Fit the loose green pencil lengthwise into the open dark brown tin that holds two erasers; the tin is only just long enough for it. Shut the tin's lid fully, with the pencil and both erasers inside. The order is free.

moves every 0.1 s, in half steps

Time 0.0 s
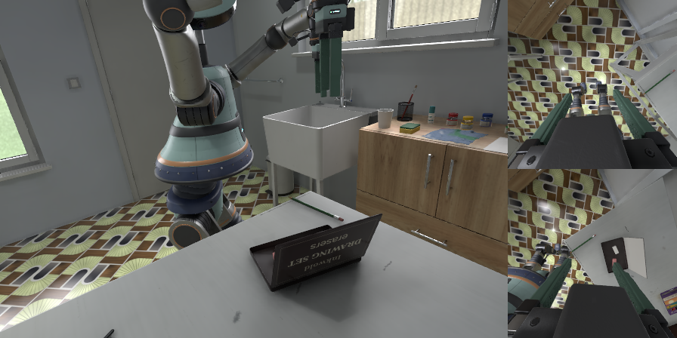C522 R538524399500600500498500400080e468479394 L551538486500600500497500400080e526492552

R500500500500500500460
R499512504500504500460
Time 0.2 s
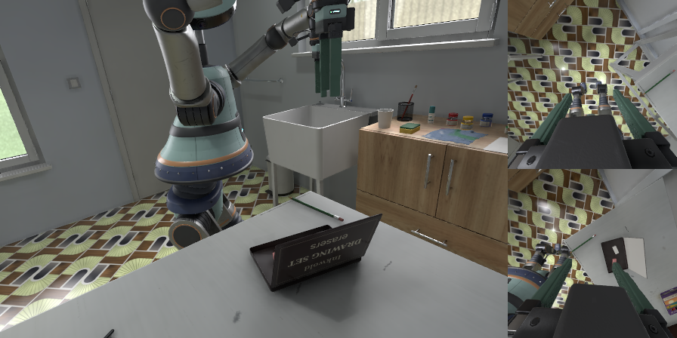C522 R538525399500600500497500400074e468479394 L551538486500600500497500400080e526492552

R496532507500512500460
R493556511500524500465e491520479
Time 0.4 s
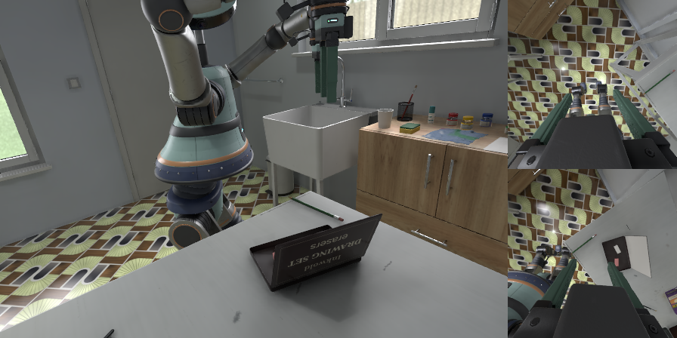C522 R537529400500600499491499400056e467480393 L551538486500600500497500400080e526492552

R490578516500532500500e489530470
R489592520500536500500e490528475
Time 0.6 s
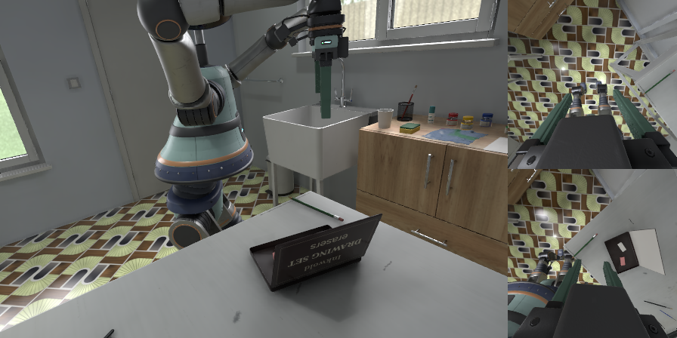C522 R536538402500600499478499402038e466483390 L551538486500600500497500400080e526492552

R488594522500538500500e494518484
R488596524500540500500e497512489
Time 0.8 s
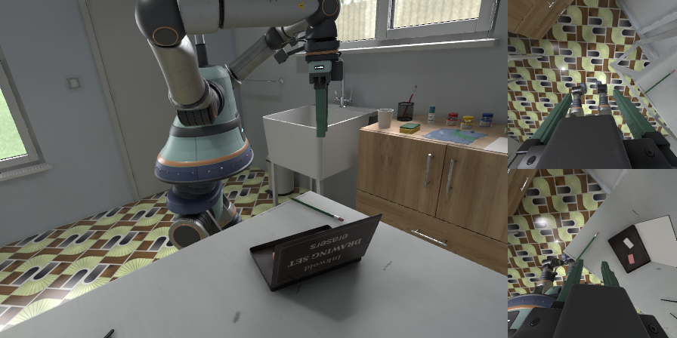C522 R535549404500600499464499407035e465485388 L551538486500600500497500400080e526492552

R488596524500540500500e502508492
R488598522502540501500e509506496
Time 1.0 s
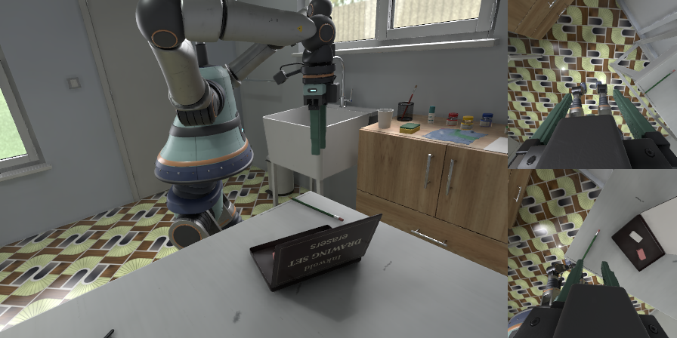C522 R533560407500600499451499413035e466486387 L551538486500600500497500400080e526492552

R491596518502540499500
R492596514500540500500
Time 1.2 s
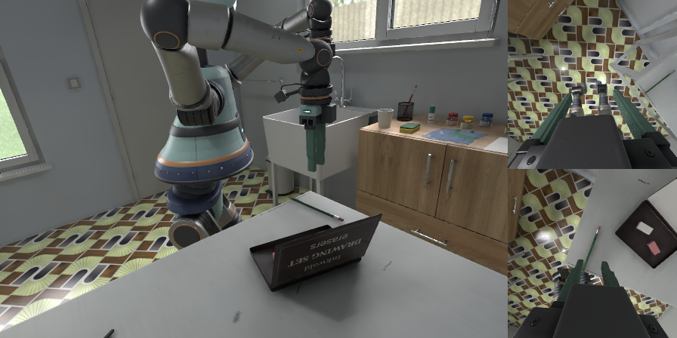C522 R532570408500600500438500421035e467486387 L551538486500600500497500400080e526492552

R493594512500538500500
R496578507500532500500
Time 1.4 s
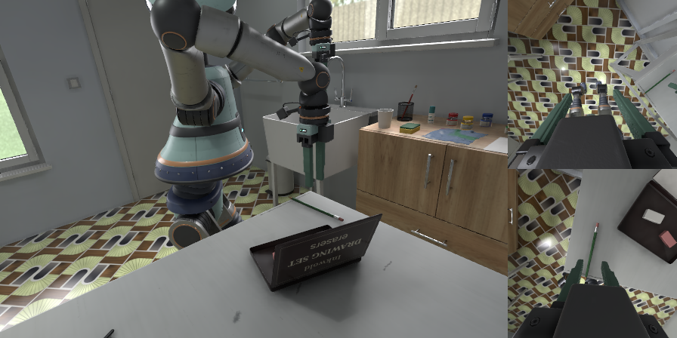C522 R532578409500600500430500428035e471487387 L551538486500600500497500400080e526492552

R497558503501524498500
R499534502501514498500
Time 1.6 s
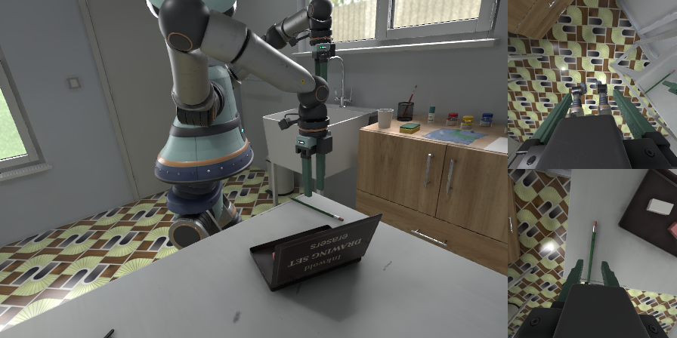C522 R531586410500600500423500436035e474488387 L551538486500600500497500400080e526492552

hold
hold
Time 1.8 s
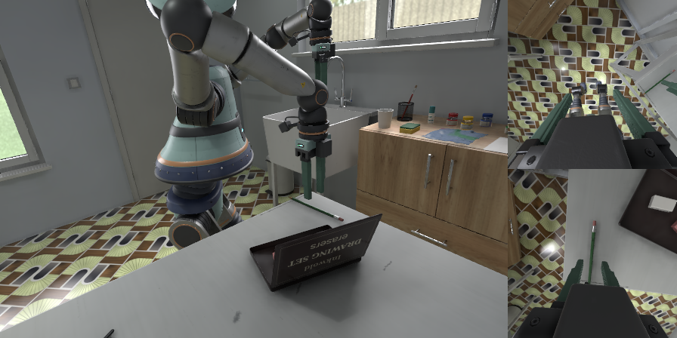C522 R531587410500600500422500437035e475488387 L551538486500600500497500400080e526492552

hold
hold
R502524501
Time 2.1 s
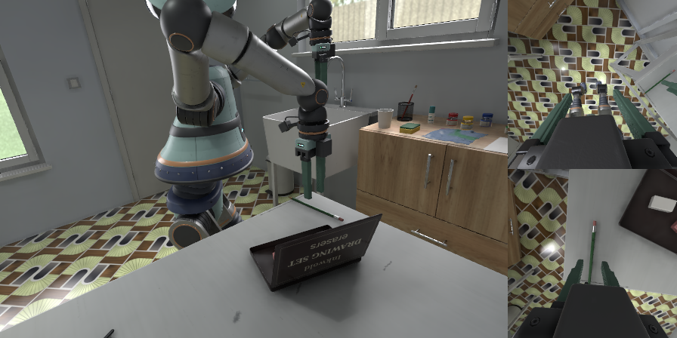C522 R531587410500600500422500437035e475488387 L551538486500600500497500400080e526492552

R501546502e532508502
R502550501
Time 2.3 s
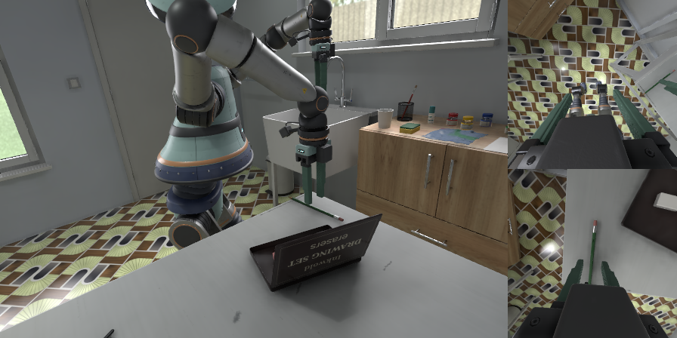C522 R532591410500600500422500437035e479489387 L551538486500600500497500400080e526492552

R500538500
R500520500
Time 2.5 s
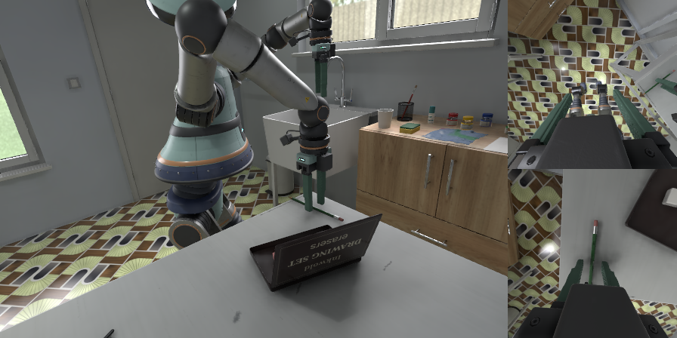C522 R532596410500600500422500437035e481490387 L551538486500600500497500400080e526492552

hold
hold
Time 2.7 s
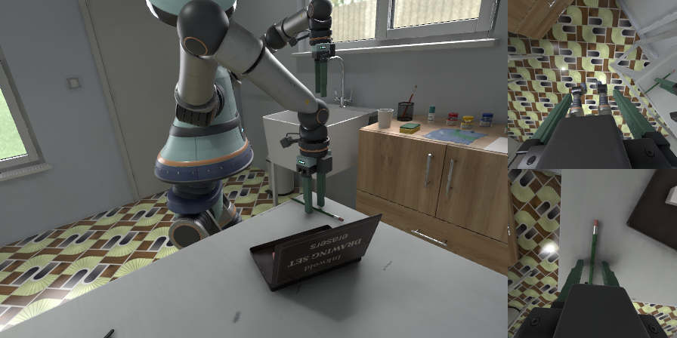C522 R532597410500600500422500437035e482491387 L551538486500600500497500400080e526492552

R500500500500500500466
R500500500
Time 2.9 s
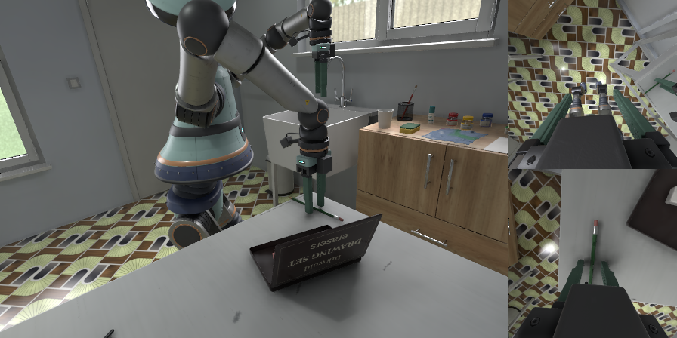C522 R532597410500600500422500437028e482491387 L551538486500600500497500400080e526492552

hold
hold
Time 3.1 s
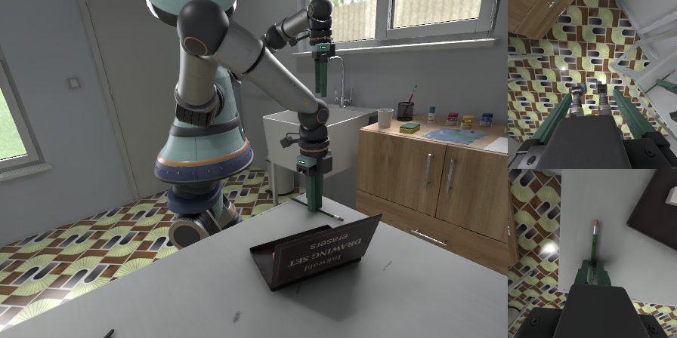C522 R532597410500600500422500437010e482491387 L551538486500600500497500400080e526492552

hold
hold
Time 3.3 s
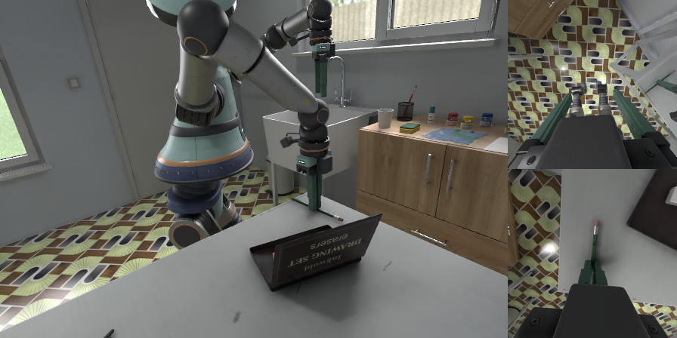C522 R532597410500600500422500437006e482491387 L551538486500600500497500400080e526492552

hold
hold
R500480500500496500500
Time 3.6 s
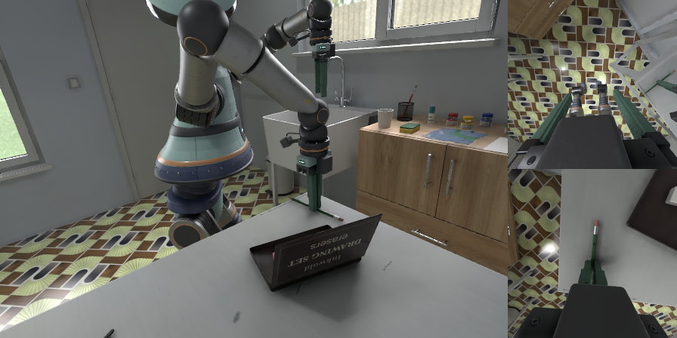C522 R532596410500600500423500437006e482491387 L551538486500600500497500400080e526492552

R499460498500490500500
R494440490500472500500
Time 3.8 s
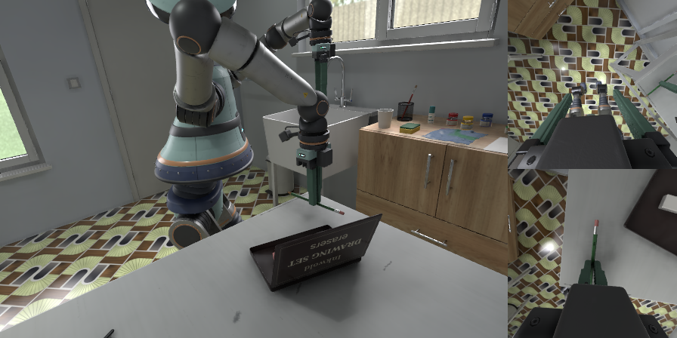C522 R532592410500600500425500434006e479490387 L551538486500600500497500400080e526492552

R488432476500452500500
R477446453500442500500
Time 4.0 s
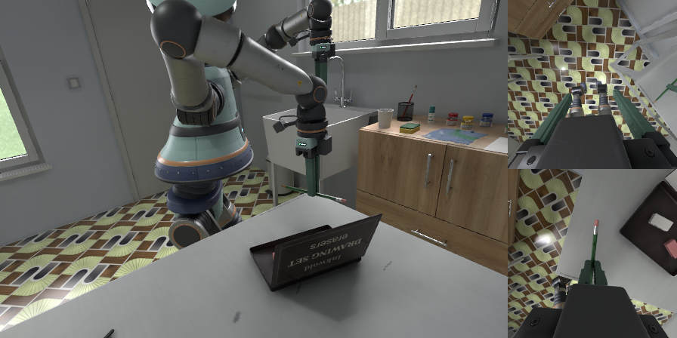C522 R530583406501600501441501419006e471490385 L551538486500600500497500400080e526492552

R470468434499440502500e431522480
R465486422498440501500e436522485
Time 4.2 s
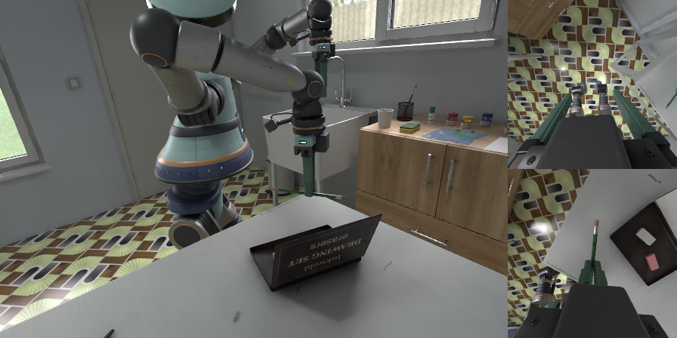C522 R526580399500600501461501408006e463493382 L551539486500600500497500400080e526492552

R463496420498440501500e443520489
R461502419500438500500e448516494
